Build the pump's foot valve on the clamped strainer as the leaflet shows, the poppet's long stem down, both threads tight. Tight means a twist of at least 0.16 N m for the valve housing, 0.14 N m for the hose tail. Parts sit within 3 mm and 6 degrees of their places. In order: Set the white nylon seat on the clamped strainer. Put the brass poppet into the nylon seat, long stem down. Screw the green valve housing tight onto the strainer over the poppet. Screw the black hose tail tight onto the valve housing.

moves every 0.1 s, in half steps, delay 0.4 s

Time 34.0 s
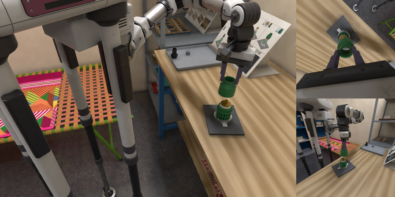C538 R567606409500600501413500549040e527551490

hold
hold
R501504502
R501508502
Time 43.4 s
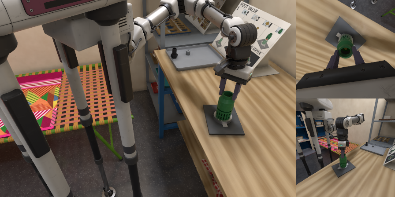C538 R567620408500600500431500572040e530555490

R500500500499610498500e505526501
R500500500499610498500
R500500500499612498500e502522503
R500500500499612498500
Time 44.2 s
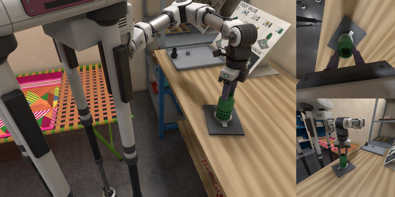C538 R567620408500600501578500563040e532566491

R501500502499612498500
R501500502499610498500
R501500502499610498500e502516499
R501498502499612498500
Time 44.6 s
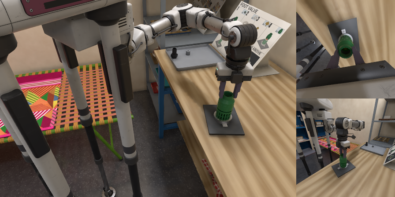C538 R567621408499600500599501485040e533571491

R503498501498612497500e500512500
R503498501498612497500
R503498501498608497500e498512504
R503498501497594499500e497490502
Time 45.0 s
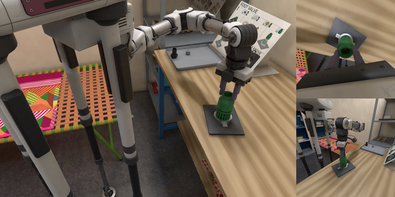C538 R567621408499600501555501417040e534575490

R501500502497576499512e493472504
R501498502497544499500
R503498501497516499500
hold
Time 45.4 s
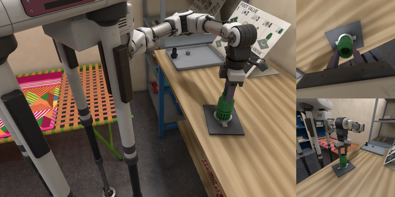C538 R567621408500600501478501402040e534578490

R499500498500500500500
hold
hold
hold
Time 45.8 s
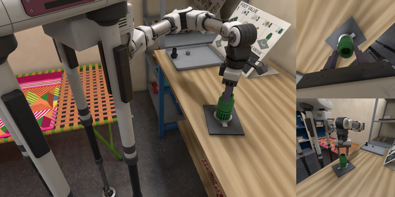C538 R567620408500600500452500412052e534575491

hold
R500500500500470500500
R500500500500438500500e498490501
R500500500498412501500
R498500501498396501500e496480500
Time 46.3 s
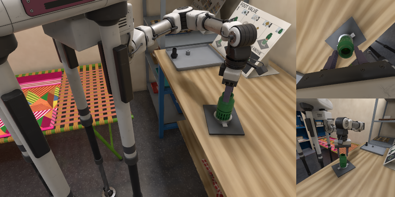C538 R567621408500600501452501412052e534574490

R500502500501390502500
R500500500501390502500e497478499
R500500500500388500500
R500500500500388500500e496476500
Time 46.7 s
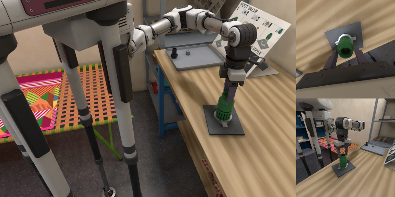C538 R567621408500600500500500400052e533573491

R500500500501388502500
R500500500500388500500e494474501
R500500500500390500500
R500500500498390501500e495476499
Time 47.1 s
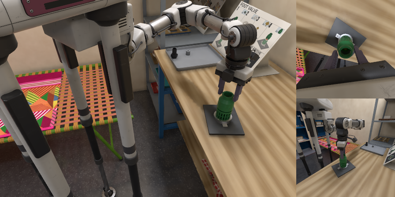C538 R567621408500600500574500433052e532569491

R500500500499388503500
R500500500501388502500e495472496
R500500500500388500500
R500500500500388500500e492468495
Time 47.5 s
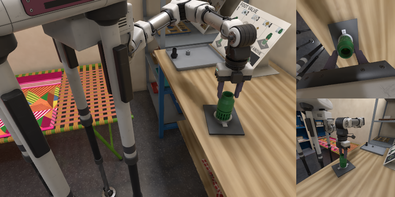C538 R567621408500600500600500509052e531563491

R500500500501388502500
R500500500501390502500e492468495
R500500500498390501500e497496499
R500498500500388500500
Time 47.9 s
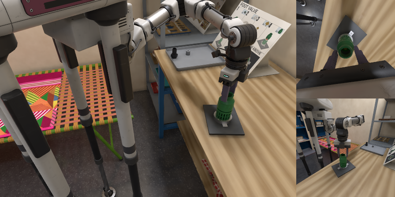C538 R567621408500600500560500580052e530558490

R500500500500388500500
R500500500500392500500e501506502
R500500500500404500500
R501500502498424501500
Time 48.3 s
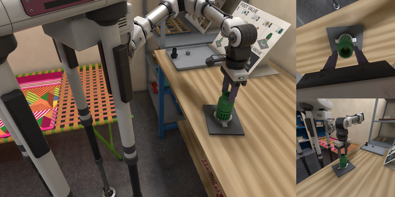C538 R567621408500600500481500598052e529553489

R500500500500456500500
hold
hold
R500500500500500500460
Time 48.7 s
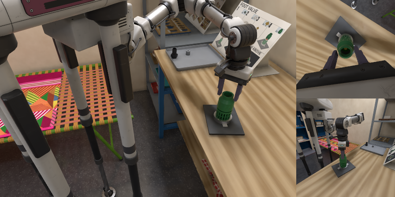C538 R567621408500600500419500559052e529553489

R500500500500500500460
R500500500500500500460
R500500500500502500460
R500500500500500500490
R500500500500500500490
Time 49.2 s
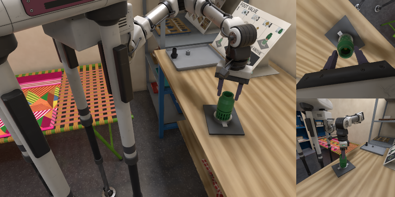C538 R567621408500600501412500548052e529552489

R500500500500506500490
R500500500500530500500
R500500500500558500500
R500500500500584500500
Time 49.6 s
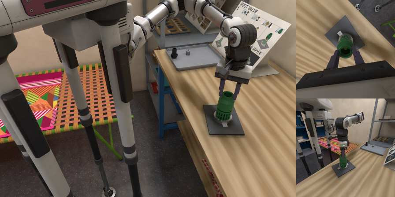C538 R567621408500600501412500548040e529552489

R500500500500602500500e508530505
R500500500500610500500
R500500500500612500500e505524504
R500500500499612498500
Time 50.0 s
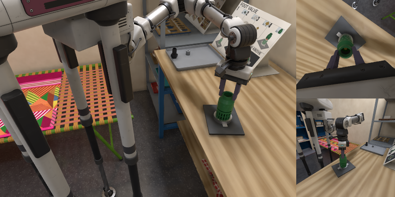C538 R567621408500600501425500566040e529554489

R500500500499612498500e503526505
R500500500499612498500
R500500500499612498500e504526502
R500500500499612498500
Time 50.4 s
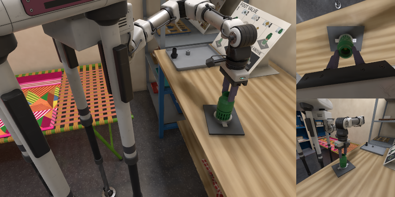C538 R567621408500600501495499600040e531560490

R501500502499612498500e503522501
R501500502499612498500
R501500502499612498500e501518502
R501500502499610498500
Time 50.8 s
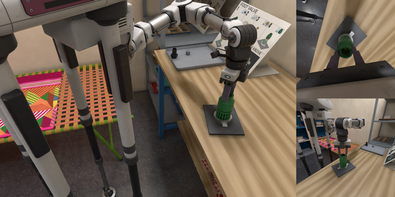C538 R567621408500600501571500571040e532566491

R501500502499610498500e502514499
R501500502499612498500
R501500502499612498500e502514499
R501500502499612498500
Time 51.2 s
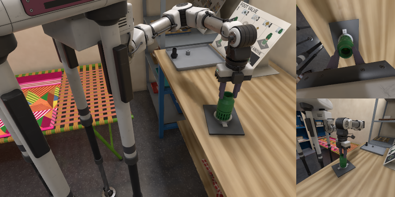C538 R567621408500600500600500495040e533571491

R501500502498612497500e500516500
R503500501498612497500
R503500501499608498500e499512503
R503500501497594499500
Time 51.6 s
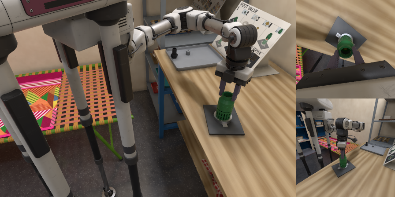C538 R567621408499600501564501423040e534574490

R503498501497574499512
R503498501497544499500e496496505
R501498502497518499500e495482503
hold
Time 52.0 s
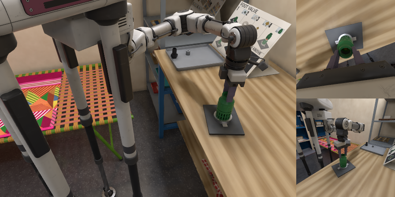C538 R567621408499600501486501401040e534578490

hold
R500500500
hold
hold
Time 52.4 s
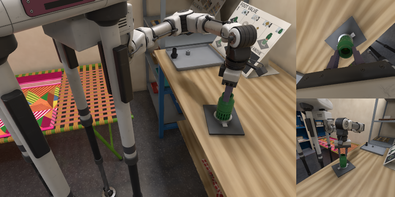C538 R567621408500600501451501413040e534577490

hold
R500500500500470500500
R500500500500436500500e498488501
R500500500500412500500
R500500500501398502500e498482501
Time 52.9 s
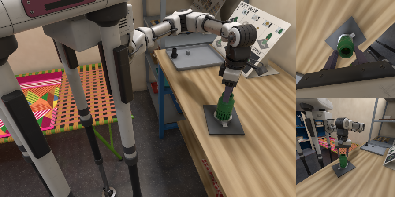C538 R567621408500600500451500413052e534577491

R500500500501390502500
R500500500500388500500e497480499
R499500498500388500500
R500500500498388501500e496478500
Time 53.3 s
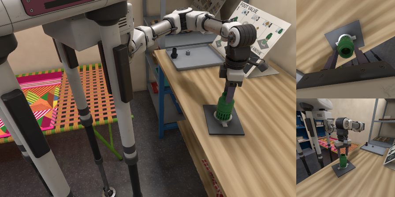C538 R567621408500600500490500401052e533575491

R500500500498388501500
R500500500501388502500
R500500500501390502500e498476497
R500500500500390500500
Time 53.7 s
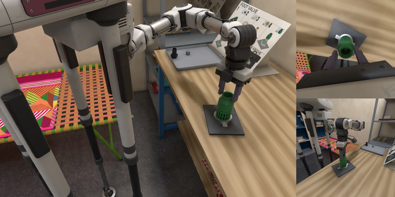C538 R567621408500600501566500425052e533571491

R500500500500388500500
R499500498499388503500e496476498
R500500500499388503500
R500500500500388500500e493472500
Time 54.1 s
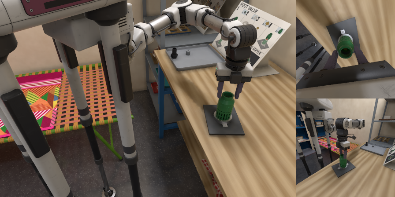C538 R567621408500600500600500499052e532567491

R500500500500388500500
R500500500501390502500e495472496
R500500500501390502500
R500500500500388500500e492468495
